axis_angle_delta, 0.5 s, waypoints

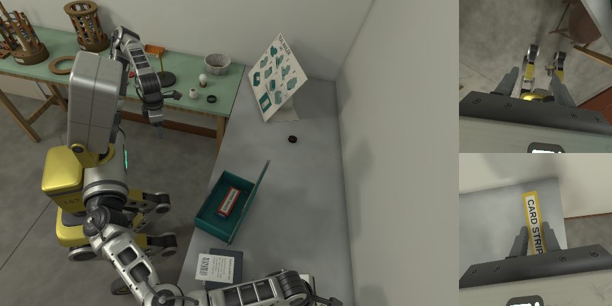R 583 -568 90, 52 -24 -82, -40 -91 1, 28. L 240 121 202, 0 0 -100, 0 -100 0, 63. Base. Camera 263 -566 907, 23 57 -79, 96 -29 7

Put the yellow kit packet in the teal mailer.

right position: -6.4 13.8 12.7; rotation: 0.05 0.17 0.98 25.4; gripper: 2.3
left position: 0.0 0.0 0.0
base: 0.0 0.0 0.0
